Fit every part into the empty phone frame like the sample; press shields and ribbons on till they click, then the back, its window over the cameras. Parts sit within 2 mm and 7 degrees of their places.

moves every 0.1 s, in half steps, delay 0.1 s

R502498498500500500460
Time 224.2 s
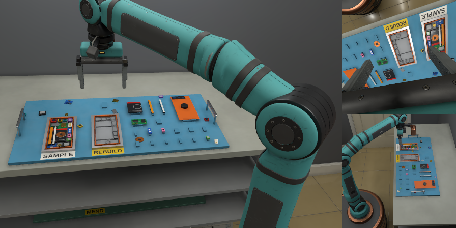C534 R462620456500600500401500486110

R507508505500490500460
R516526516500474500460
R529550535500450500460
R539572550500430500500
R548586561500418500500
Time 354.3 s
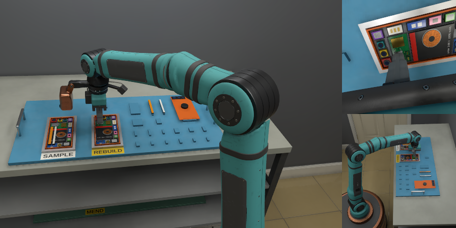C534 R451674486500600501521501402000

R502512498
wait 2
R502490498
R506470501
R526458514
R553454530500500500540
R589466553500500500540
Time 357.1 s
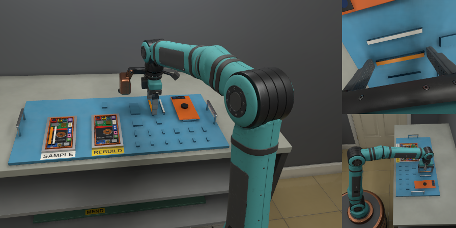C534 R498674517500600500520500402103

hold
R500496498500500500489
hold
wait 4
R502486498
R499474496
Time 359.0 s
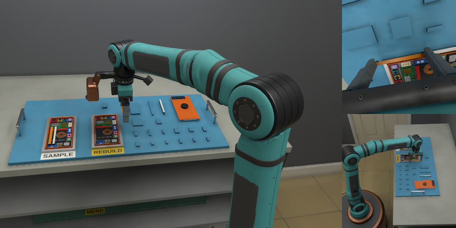C534 R469667487501600501520500402094

R417516407
R434522427500502502500
R460518455
R482514480
hold
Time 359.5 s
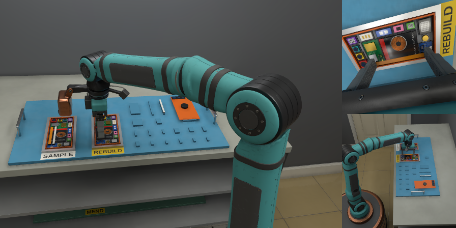C534 R454671471500600501520501402094

hold
R500498498
hold
hold
hold
R502504498
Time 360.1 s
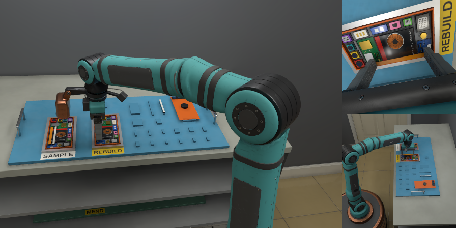C534 R453671470500600500520500402094

R502510498
R502512498
R502508498
R502504498
hold
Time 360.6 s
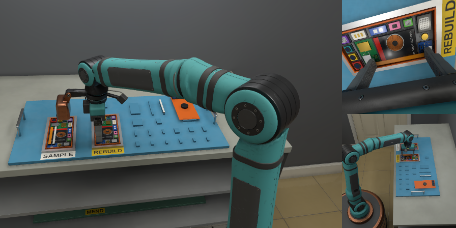C534 R453674470500600500520500402094

hold
R502498498500500500503
hold
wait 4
R500492498
R500488498
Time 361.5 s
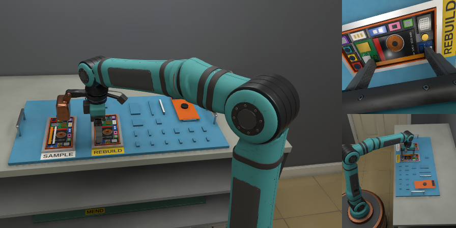C534 R453674470500600500520500402097

hold
hold
hold
R502498498500500500482
hold
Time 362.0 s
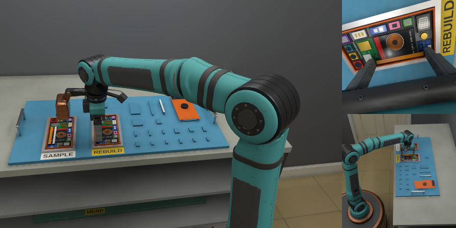C534 R453673470500600500520500402097

hold
hold
R502500498
R502504498
R502510498
R502514498
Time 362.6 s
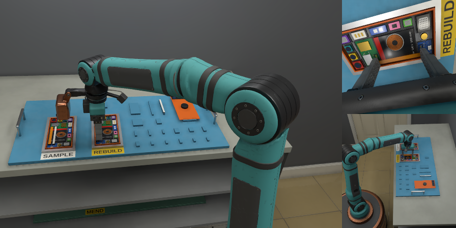C534 R453673470500600500520500402079

R502514498
hold
R502512498
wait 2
R502494498
R506476501
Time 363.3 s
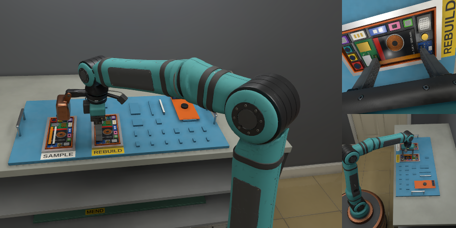C534 R453674470500600500520500402079

R521464516
R542460535500498500523
R572468559
R590476577
R604482587
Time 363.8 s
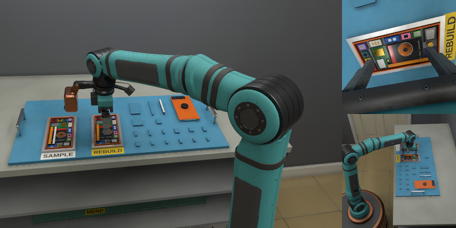C534 R463668479500600500520500402102

R607486592
R609490592
R609494592
R609498592
R607500592
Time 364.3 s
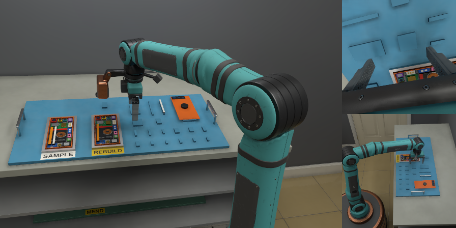C534 R485666499500600500521500402102

R607504592
R606508590
R594514579
R575518563
R545514538
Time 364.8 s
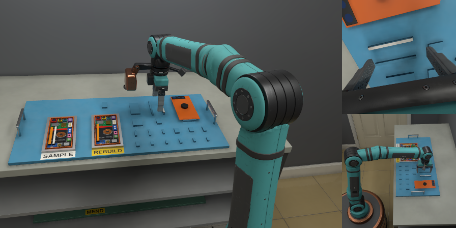C534 R506668517500600500520500402102

hold
hold
hold
hold
R502508498
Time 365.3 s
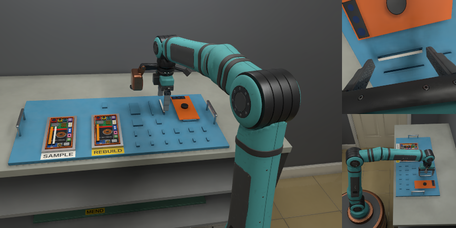C534 R508670519500600500520500402102

R503518496
R503522496
R502516498
R500508498
hold
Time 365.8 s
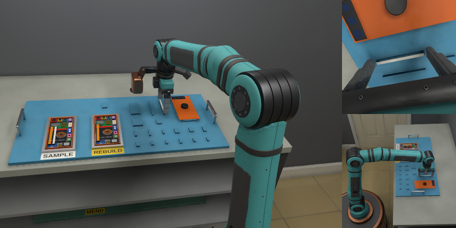C534 R509673519500600500520500402102

hold
R502496498500500500490
hold
hold
R500498498
hold
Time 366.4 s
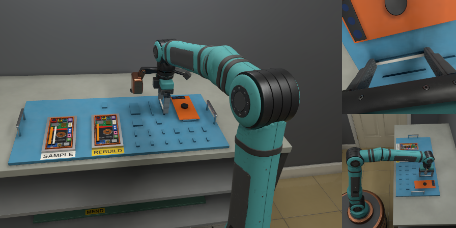C534 R508673519500600500520500402094

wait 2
R502486498
R499474496
R480466477
R456468456
R423472427
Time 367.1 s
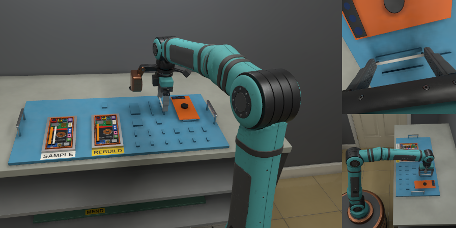C534 R506669516500600500520500402094

R401480406
R386486392
R382492388500500502500
R380496389
R380500389
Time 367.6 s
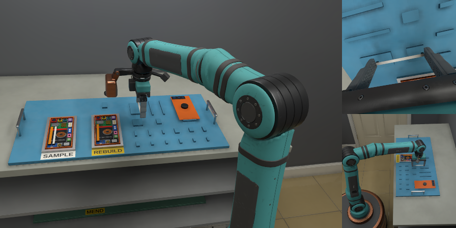C534 R482667495500600500520500402094

R380504387
R384510390
R400516404
R420522424
R453520453
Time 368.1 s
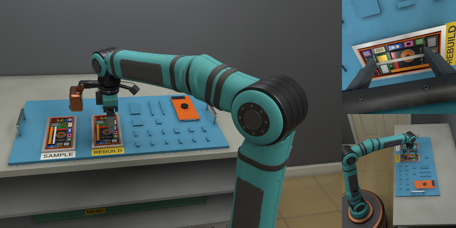C534 R459669474500600500520500402094

R478514477
hold
hold
hold
R502504498
R502508498
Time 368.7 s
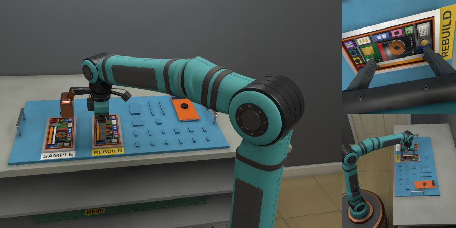C534 R456671471500600500520500402094

R502512498
R502508500
R502504498
hold
hold
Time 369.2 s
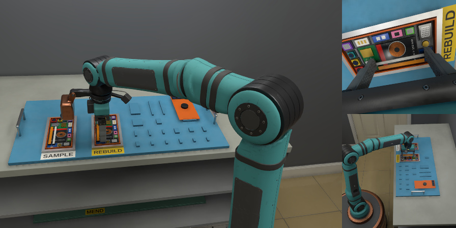C534 R456674471500600500520500402094

R502498498500500500503
hold
hold
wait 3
R502492498
R502488498
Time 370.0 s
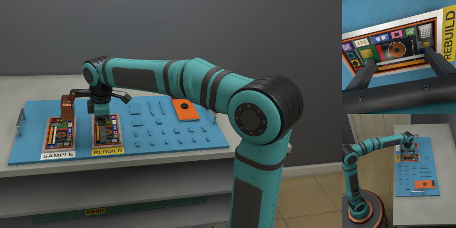C534 R456674471500600500520500402097

hold
hold
hold
R500498498500500500482
hold
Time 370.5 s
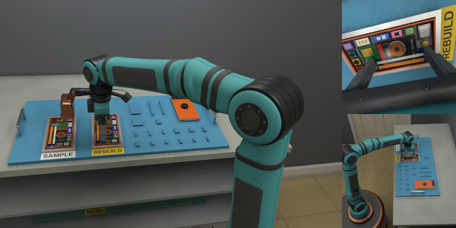C534 R456673471500600500520500402096

hold
R502496498
R502500498
R502504498
R502510498
R502514500
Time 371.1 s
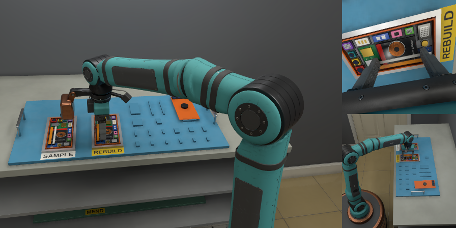C534 R456673471500600500520500402079

R502516500
hold
hold
R502494498
R506476501
R524464513
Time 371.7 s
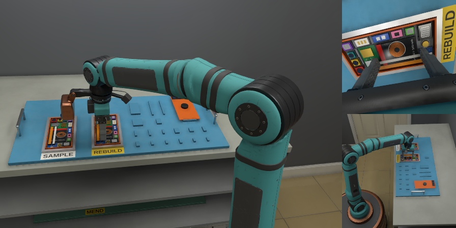C534 R456673471500600499520500402079

R549460529502500500460
R582470550502500500460
R605478565500500500462
R619484576
R624486579
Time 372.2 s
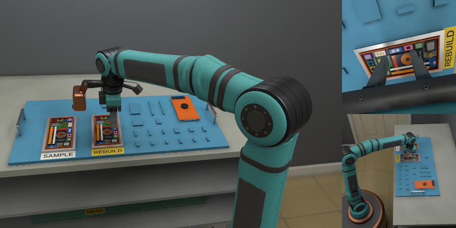C534 R470667480500600500520500402038

R624490579
R624492579
R624494579
R626496580
R624498579
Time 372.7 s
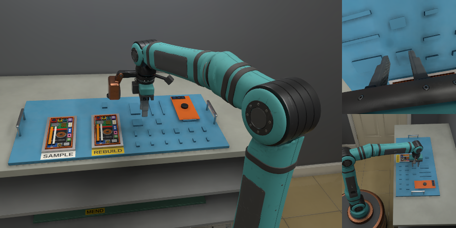C534 R496666497499600499520499402038

R624502579
R624504579
R623508579
R606512569
R585516554
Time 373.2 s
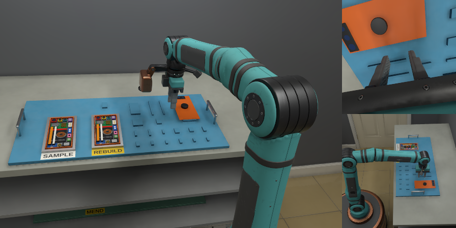C534 R522667514499600499520500402038

R553512531
hold
hold
hold
hold
